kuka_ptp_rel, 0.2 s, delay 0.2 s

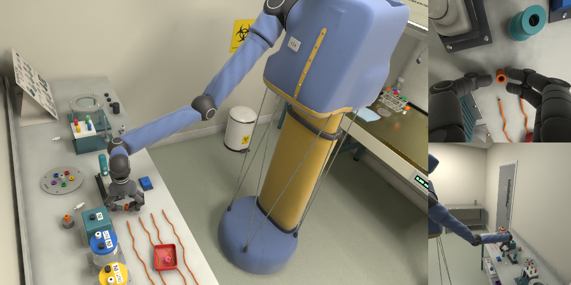R joints 40 -3 -2 47 -65 -89 -88, 902 -88 13, -6 2 -100, -92 39 6, 25, tips 0 -25 158, 15 23 160, -15 23 160. Torso joints 927. Base. Camera 1231 767 1137, -52 -58 -62, -81 57 14

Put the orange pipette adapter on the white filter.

PTP_REL {A1 -0.21, A2 -0.12, A3 0.25, A4 0.34, A5 -0.28, A6 -0.30, A7 0.17}
GRIP(15.9)
SET_thumb({thumb_x 0.0, thumb_y 4.4, thumb_z 1.5})
SET_index({index_x 0.0, index_y -4.9, index_z -0.1})
SET_middle({middle_x 0.0, middle_y -5.3, middle_z -0.1})
